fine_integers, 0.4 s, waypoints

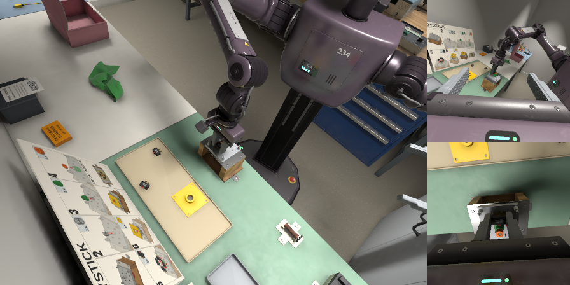R 482 -130 112, 0 0 -100, -26 -97 0, 27. L 432 287 344, 20 -98 -7, -94 -21 28, 110. Base. Camera 927 40 756, -55 -24 -80, -56 81 15
48156,-12963,11165,-31124,4080,-21,2686,43205,28675,34363,15152,-9074,11150,11000,0,0,0

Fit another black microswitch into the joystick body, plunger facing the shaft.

48296,-12966,11021,-31126,4076,-19,2086,43219,28655,34380,15158,-9092,11156,11000,11,6,-2
